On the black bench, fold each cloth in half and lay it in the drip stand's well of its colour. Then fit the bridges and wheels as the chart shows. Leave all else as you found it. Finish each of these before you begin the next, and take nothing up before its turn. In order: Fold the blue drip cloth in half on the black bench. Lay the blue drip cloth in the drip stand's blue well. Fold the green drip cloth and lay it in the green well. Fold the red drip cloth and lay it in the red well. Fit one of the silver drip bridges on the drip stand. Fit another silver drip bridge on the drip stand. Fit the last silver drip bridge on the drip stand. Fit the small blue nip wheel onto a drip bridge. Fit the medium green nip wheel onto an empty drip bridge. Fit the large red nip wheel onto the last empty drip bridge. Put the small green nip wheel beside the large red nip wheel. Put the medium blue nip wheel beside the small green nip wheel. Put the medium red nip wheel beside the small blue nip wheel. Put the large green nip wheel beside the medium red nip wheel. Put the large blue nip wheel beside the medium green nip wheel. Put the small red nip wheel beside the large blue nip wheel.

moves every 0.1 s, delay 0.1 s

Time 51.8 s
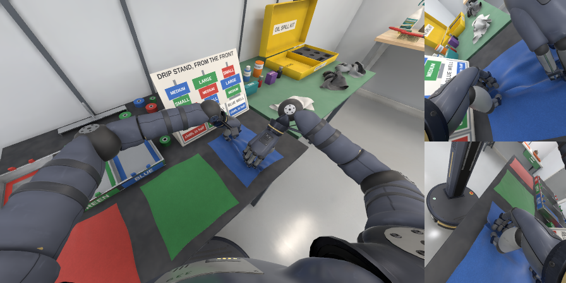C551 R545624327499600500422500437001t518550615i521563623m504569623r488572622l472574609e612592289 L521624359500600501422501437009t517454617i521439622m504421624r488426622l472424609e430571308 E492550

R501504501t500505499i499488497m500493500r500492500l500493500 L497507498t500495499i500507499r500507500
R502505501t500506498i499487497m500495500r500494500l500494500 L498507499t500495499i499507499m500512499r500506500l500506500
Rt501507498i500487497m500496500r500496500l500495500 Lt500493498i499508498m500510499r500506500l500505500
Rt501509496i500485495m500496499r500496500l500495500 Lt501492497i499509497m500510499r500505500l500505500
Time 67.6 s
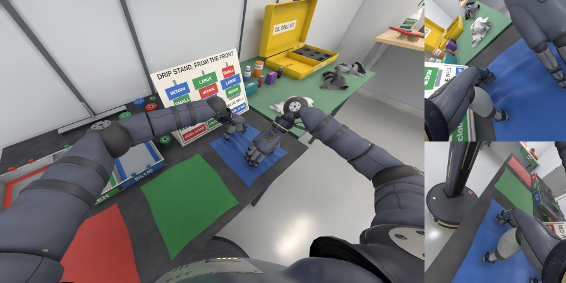C550 R550624331499600499420499440085t515496624i521596625m504596625r487598622l472597606e616586289 L526624363500600501420501440086t515504624i521403625m504404625r488403621l473405607e437569309 E492550

hold
L500505499499500501500
Rt501502500 Lm500498502
L500506499499500500500
Rm500503500 Lt500499501
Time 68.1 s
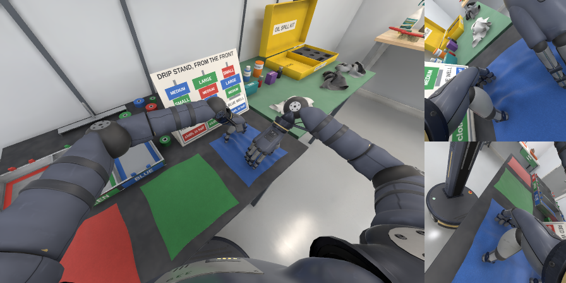C551 R550624331499600499420498440085t515496624i521597625m504596625r487598622l472597606e616586289 L526624363501600501420501440085t515504624i521403625m504404625r488403621l473405607e437569309 E492550

Ri500500501
L500506500t500498501
Rt501501501 Lm500497500
Rm499503500
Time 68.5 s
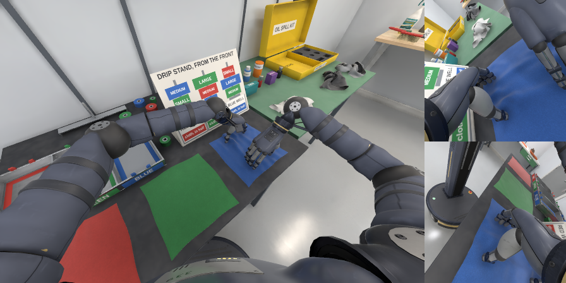C551 R550624331499600499420498440085t515497624i521597626m504596625r487598622l472597606e616586289 L526624363501600501420502440085t515503625i521403625m504404626r488403621l473405607e437569309 E492550

Rm499504500
hold
Rm500503500
Rt500504500i500497500m500496500r500495500l501496502 Lt500496500i500506500m500504500r500505500l500506502
Rm500495500
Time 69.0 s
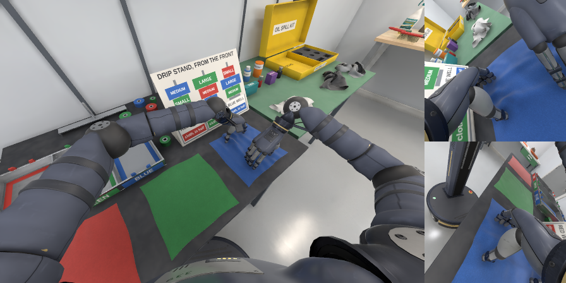C550 R550624331499600500420499440085t515497625i521597626m504597625r487598622l472597606e616586289 L526624363501600501420502440084t515503625i521403625m504404626r488403621l473405607e437569309 E492550

Ri500497500r500495500 Li500506500r500506500l500506502
Rt500505500i500497500m500495500r500495500l500497501 Lt501495500i500506500m500505500r500506500l499502500
Rt500506500i500497499m501495500r500495500l500497501 Lt501494500i500506500r500505500l499500499
Ri500497499m501499500r500495500l500495501 Li500506500r500505500l499499499
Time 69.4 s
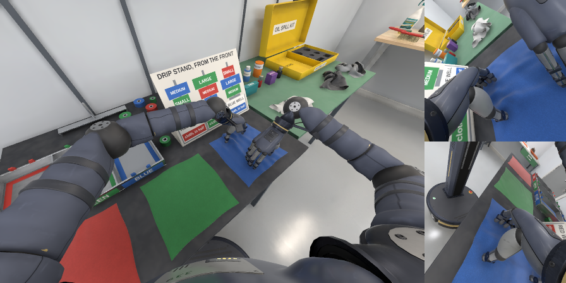C551 R550624331499600499420499440082t515498624i521593626m503596625r487591621l473592608e616586289 L526624363501600501420502440080t515503624i521411625m503404625r488410621l473416611e437569309 E492550

Rt500507501i500496500r500495500l500492501 Lt500492500i500506500m501505500r500505500l499498498
Rt500507500i500494500r500495500 Lt500497500i500506500m501506500r500505500
Ri500493501r500495500l500494500 Li500506500r500505500l500496498
Rr500495500l500495500 Li500506500m500500501r500505500l500493499
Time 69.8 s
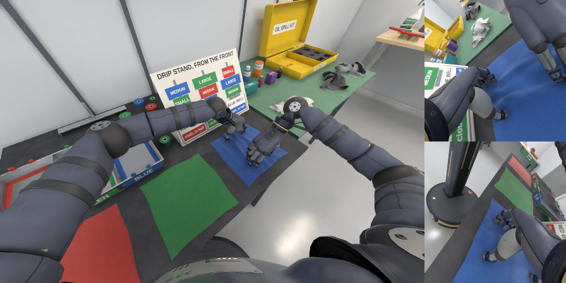C551 R550624331499600500420499440077t515500624i521588625m504596625r487584621l473584609e616586289 L526624363501600501420501440075t515500624i521415625m504406625r488416621l472416609e437569309 E492550

Rt500507500i500494500r500495500l500495500 Lr500505500
Rt500508501i500496500r500495500l500495500 Lr500505500
Rr500495500l500495500 Li500505500m500499500r500505500
Rt500508501i500495500r500495500l500495500 Li500505500r500505500
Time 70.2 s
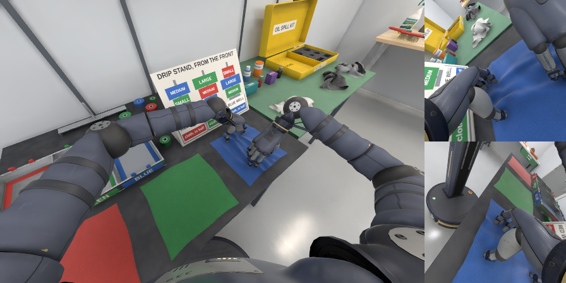C551 R550624331499600499420499440072t515504624i521585625m504596625r487579622l473578609e616586289 L526624363501600501420502440073t514500624i521418625m504406625r488422621l472409609e437569309 E492550

Rt500506500r500495500l500495500 Lr500505500
Rt500501500r500495500l500495500 Lr500505500
Ri500495500r500495500l500495500 Lr500505500
Rr500495500l500495500 Lr500505500
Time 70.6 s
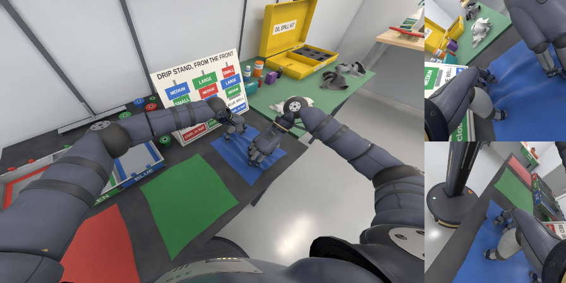C551 R550624331499600500420499440070t515504624i521584625m504595625r488572622l473571609e616586289 L526624363501600501420502440073t514500624i521418625m504406625r488428621l472409609e437569309 E492550

Rr500495500l500495500 Lt501496501i500501500m500501500r499494501
Ri500495500r500495500l500495500 Lt501488501i500505500m500503500r500487500
Rr500495500l500495500 Lt501480500i500509499m500505500l500501500
Rr500495500l500495500 Lt501475499i500512499m500506500
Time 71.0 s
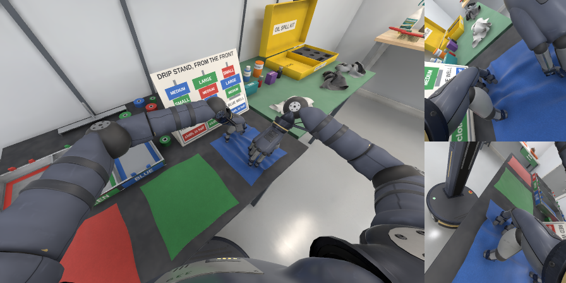C551 R550624331499600499420499440070t515504624i521583626m504595625r488566622l472565609e616586289 L526624363501600501420501440072t515499624i521418625m504407625r488422622l472409609e437569309 E492550

R501503501r500495500l500495500 Lt501476499m500506500r500499500
Ri501500500m500499500r500498500l500498501 Lt502477498i500509499m500508500r500503500
Rt501508501i500497500m500498501r500521500l500524500 Lt502479497i500508499m500510500r500506500
Rt501516500i500493499m500496500 L501506501t502480497i500507499m500509500r500507500
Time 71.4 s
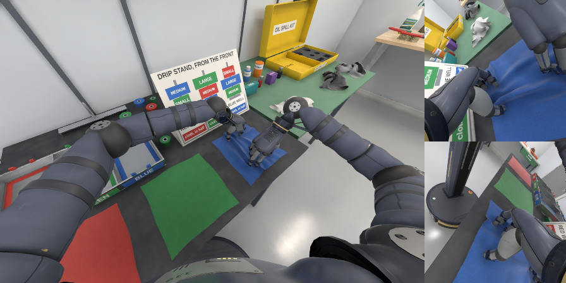C550 R550624331499600499420499440070t515503624i521583626m504595625r488562622l472561610e616586289 L526624363500600500420500440047t515484624i521431624m504412625r488420622l473414610e437569309 E492550

Rt501523499i500489499m500494500 Lt501485497i500508499m500511499r500508500
Rt501523498i500490499m500493500r500505499l501506499 Lt500492498i500507499m500511499r500508500
Rt502523497i500492499m500492500r500498500l500498500 L498504499t500494499i499506500m501511500r500507500
R498501499t502522497i500491499m500491500r500493500l500493500 L497503499t500495500i499505500m501511500r500505500
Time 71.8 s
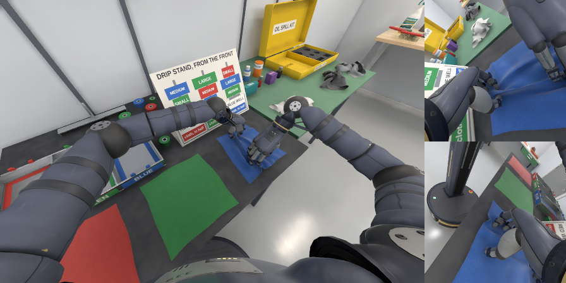C551 R550624331500600500420500440050t515516624i521573625m504590625r487583621l472585609e615586289 L526624363501600501420502440021t516465621i521440623m503418624r488429622l473414610e437569309 E492550

Rt501516497i500491499m500489500r500491500l500491500 L498502499t500496500i500504500m501510500r500504500
Rt500510498i500492499m500490499r500492500l500492500 Lt500495499i500505499m500510499r500505500
Rt500507498i500493499m500490499r500492500l500493500 Lt500495498i500506499m500509499r500505500
Rt500506499i500493499m500492499r500493500l500493500 Lt501494498m500508499r500505500
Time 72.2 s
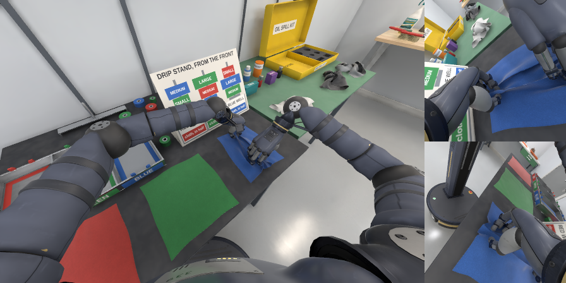C551 R550624330499600499420499440020t516536621i521563623m504580625r487573622l472575610e616586289 L526624363501600501420501440011t516461621i521444623m504427624r488435622l473414610e437569309 E492550

Rt500505499i500494499m500494500r500494500l500494500 Lt501494498i500506498r500504500
Rt500505499i500495499m500495499r500495500l500495500 Lt501493498i500507498m500504500r500503500
Rt500504499i500495500m500495500r500496500l500496500 Lm500502500r499503500
Rt500504499m500496500r500496500l500496500 L499502500i499508498m500502500
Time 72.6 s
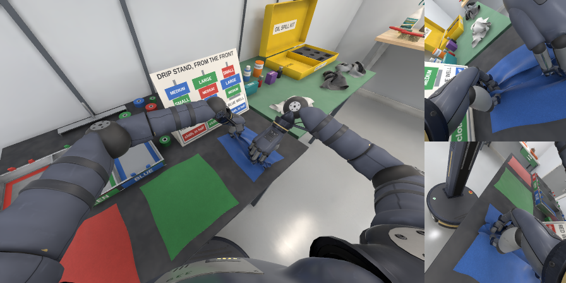C551 R550624330499600499420499440008t516541620i521556623m504572624r487566622l472568610e616586289 L526624363501600500420501440006t516460621i521444624m504434624r488440622l473414610e437569309 E492550

Rt500505499i500495499m500497500r500497500 Lt501492498m500502500r500502500
Rt501506499i500494499m500496500r500496500l501496500 Li499509498m500502500r500502500
R500500500t501507498i499494498 Lt501491497i500509497m500502500r500503500
Ri499493498m500497500r500497500l500497500 Lt501490497i500510497m500502500
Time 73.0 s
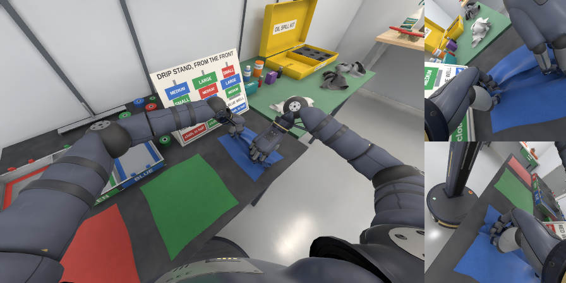C551 R550624331499600499420499440005t516542621i521556624m505567624r487561622l472564610e616586289 L526624363501600500420501440005t515461622i520445625m504436624r488442622l473414610e437569309 E492550

Rt501508497i499492497m500497499r500497500l500497500 Lm500503499r500503500
hold
Rt501509497i500491497m500498500 Lt502489496i499510496m500503499
Rr500499500l500499500 Li499511496
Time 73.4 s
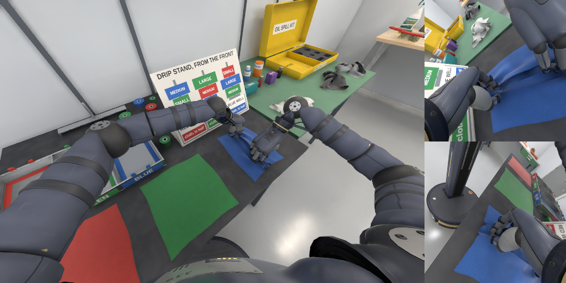C551 R550624330499600499420499440002t516542621i521556624m505563624r488558622l472560610e616586289 L526624363501600500420501440005t515461622i521446625m504437624r488444622l473413610e437569309 E492550

Rr500499500l500499500
Rt501510497i499490497m500498500r500498500l500498500 Lr500501499
hold
Ri499489497 Lt501488496
Rt501511496i499488496m500498500r500498500l500498500 Lr500501500
hold
Rt501512495i499487496r500498500l500498500 Lm500503499
R500501500m500499500
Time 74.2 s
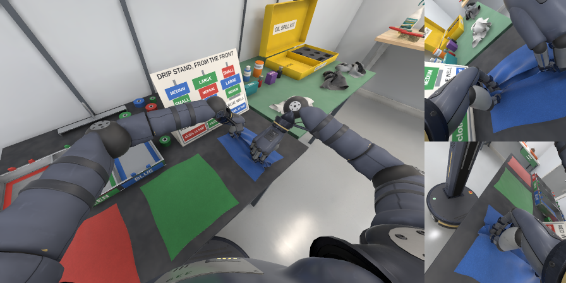C551 R550623330499600499420499440000t515543622i521555626m505560624r487555622l472556610e616586289 L526623363501600501420501440004t515461622i521446625m504437624r488445622l473413610e437569309 E492550

R500499500r500499500l500499500 L499501500r500501500
R501497500t502513495m500499500r500498500l500499500 L499499500
R501494501i499487495m500498500l500498500 L499495500
R500492500 L500492500i499511496
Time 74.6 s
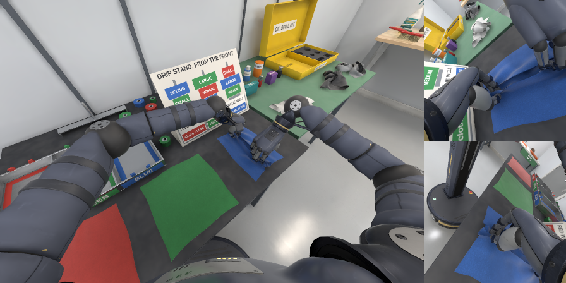C551 R550622330499600499420499440000t515544622i521555626m505559624r487553622l472555610e616585289 L526623362501600500420500440004t515461622i521446625m504438624r488446622l472413610e436568309 E492550

R499491500t503513495i499486494r500499500 L500490500t502487495
R500491500t503513495r500499500 L500490499r500501500
R500491500i500485495l500499500 L500491500i498511496m500503500
R500491500 L500492500
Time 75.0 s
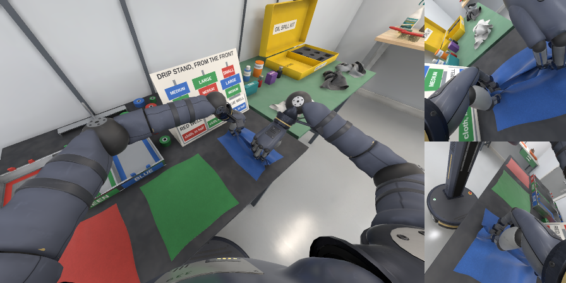C551 R550618330499600499420499440000t514544622i520555626m505558624r487552622l472554610e616584289 L526619363501600500420501440004t515461622i522446625m504438624r488446622l472413610e436566309 E492550

R500491500m500499499r500499500 L500491500
R500491499 L500491500i499512495m500504499r500501500
R499492499t503510496i498488495m500499500r500499500 L500492500
R499494500t502495503i500495498m499499502r500496500l500496500 L500494500t503486495
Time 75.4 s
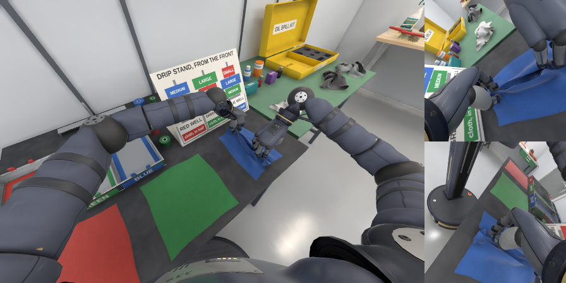C551 R550614330499600499420499440000t513547621i521551626m505557623r487551622l472553610e616583290 L526615363500600500420500440004t514461622i520446626m504439625r488447622l472412610e436565309 E492550

R500497500i500498499r500500499l500498500
Rt502497503i500499500m500498501r500501500l501500500 L499499500
R500500500m500496501r500502500
Rm500495500 L500500500
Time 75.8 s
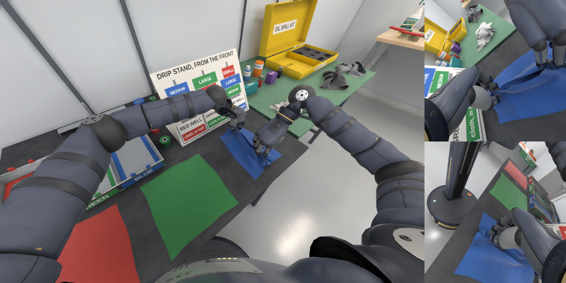C551 R550613330499600499420499440000t513543624i521552626m504556625r487550621l472551610e616583290 L526614363501600500420500440004t514461623i520446625m504439625r488447622l472412610e436564309 E492550

Ri500498499m500495500
Rt502504499i500496498m500500499
hold
hold
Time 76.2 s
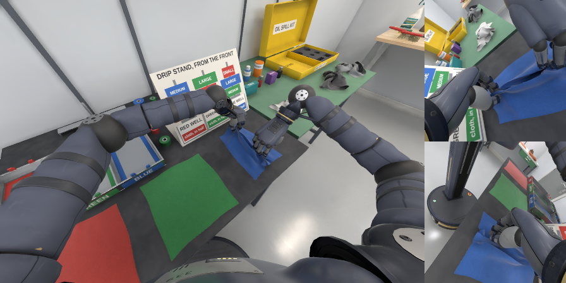C551 R550613330499600499420499440000t513543624i521552626m504553625r487551622l473552610e616583290 L526614363501600500420500440004t514461623i520446625m504439625r488447622l472412610e436564309 E492550

Rt502504499m500499500
R499500499t502502499i499498499m501500500r500501500l499502500 L500501500
R496501497t502495500i500504500m500505500r500507500l499507500 L500503500
R493502495t501487500i500510500m500510500r500513501l500511500 L500506499
R490503494t501485500i500512500m500511500r500510500l500512500 L500508499
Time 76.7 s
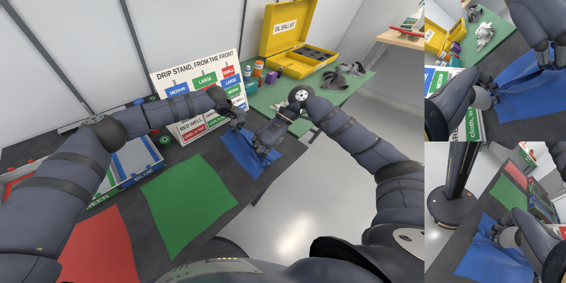C551 R549614330499600499420499440000t514542624i521554626m504556625r487554622l472556610e616583290 L526615363501600500420500440004t514461623i520446625m504439625r488447622l472412610e436565309 E492550

R489503494501500499500r500509500l501507500 L500509500
R490503494t500494500l500506500 L500508500
R493502495 L500507500
R495501497 L500505500
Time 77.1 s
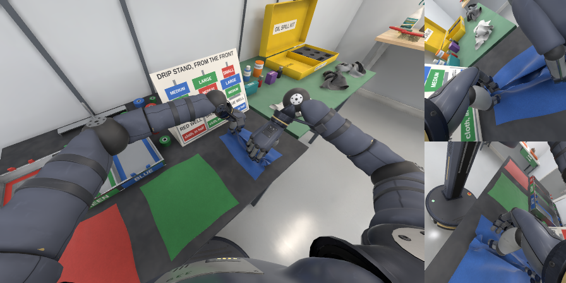C551 R544615327500600500420500440021t515529624i521565626m504565625r487565622l473567610e615585291 L526619363501600500420501440004t514461623i520446625m504439625r488447622l472412610e436567309 E492550

R496501498 L500503500
hold
hold
hold
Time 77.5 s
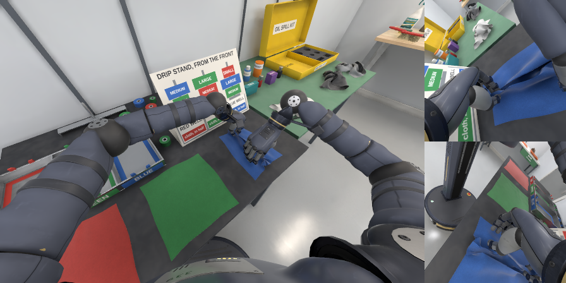C551 R543615326500600500420500440022t515528624i521565626m504566625r487566622l472568610e614585291 L526620363501600500420500440004t514461623i520446625m504439625r488447622l472412610e437568309 E492550

R499500499 Lt502488496i500510497m500503499r500499500l500501500
R497500498 Lt502497499i500501499m500499500r500496500l500505501
R495500497 L499499500t501508501i500491500m500496500r500491500l500514501
R494501496 L499498500t501512502i500486501m500494501r499486501l502516499
R494501496 L500495500t501513502i500488500r500490500l500512498
